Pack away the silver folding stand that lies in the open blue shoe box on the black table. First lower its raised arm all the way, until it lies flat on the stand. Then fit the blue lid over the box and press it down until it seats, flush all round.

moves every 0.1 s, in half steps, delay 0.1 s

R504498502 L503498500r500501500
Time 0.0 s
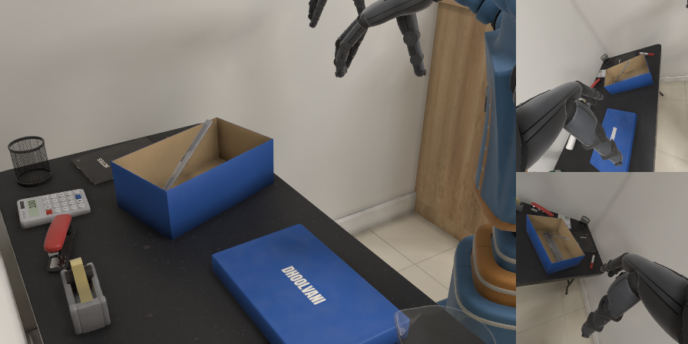C529 R539585576500600500404500527096t517487622i529606624m506607625r482607621e592557641 L542575470500600500596500473096t517513622i529394623m506393625r482393621e604567407

L496510505500500503500t500495502i499506501m500506500r501506500
L488532511501502504500t500489502i499511501m500512500r501512500
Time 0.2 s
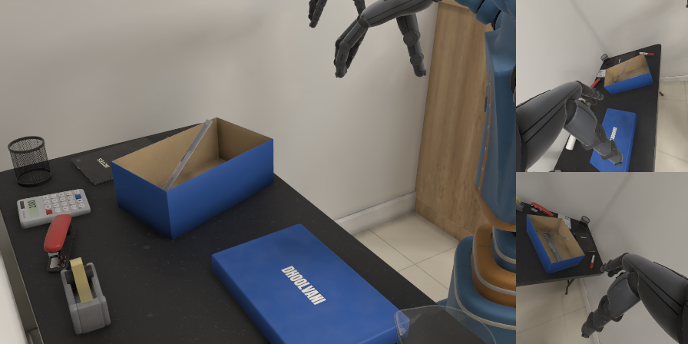C529 R540585576500600500404500527096t517487622i529606624m506607625r482607621e592557641 L542576470500600500596500473096t517513622i529394624m506393625r482394621e604567407

R501498502 L477562520502504509500i499511501m500512500r501512500
L463588528502506513500t500489500i499512500m500512500r501512500
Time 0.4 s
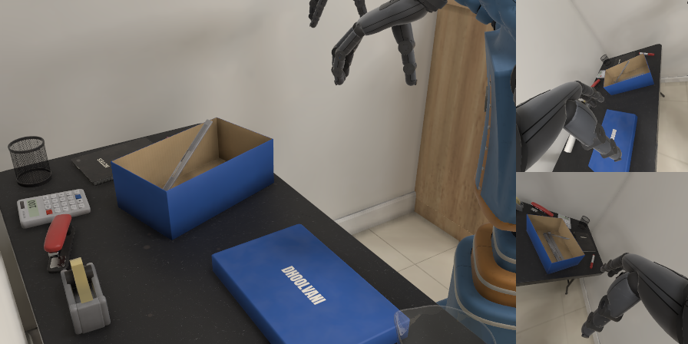C529 R540585576500600500404500527096t517487622i529606624m506607625r482607621e592557641 L540581471498600500596502473087t517506624i528403625m506401625r483402621e602569407

L457602533503506518500t500490500i499512500m500512500r501512500
L457606533503506518500t500490500i499511500m500512500r501512500
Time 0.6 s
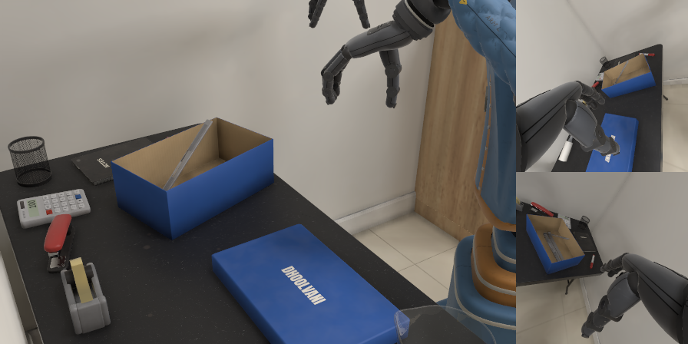C529 R539585576500600500404500527096t517487622i529606624m506607625r482607621e592557640 L535592474492600502595508470074t517499624i528409625m506408625r483409621e598579406

L457596535502506513500t500488500i499511500m500512500r501512500e465598514
L457580535500506510500t500489500i500505500m500510500r500505500e489536506
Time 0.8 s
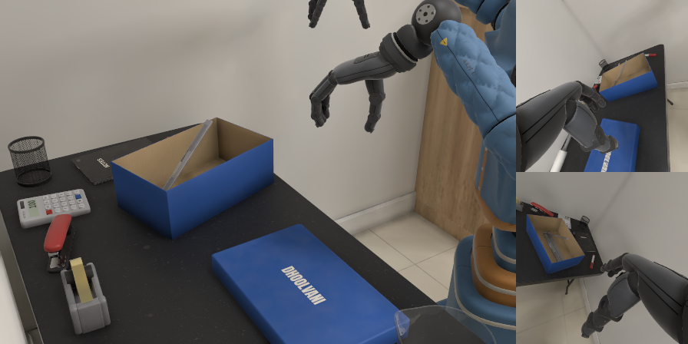C529 R539585576500600500404500527096t517487622i529606624m506607625r482607621e592557640 L529604478487599504594514468061t517494624i527416625m506416625r484416621e590595407

L458560534500504507500t500491500i500505500m500505500r500505500e477536513
L460534530500504503500t500501500m500501500r500504500e451552532
